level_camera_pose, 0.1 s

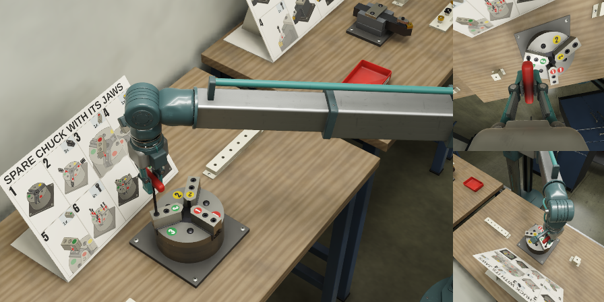R -168 1156 1023, 0 100 0, 78 -1 62, 14. Base. Camera 1390, 0 72 70, 100 1 0
R458789506500600500578499562014 B500500500

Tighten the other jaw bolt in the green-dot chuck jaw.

R458790506500600500561500579000
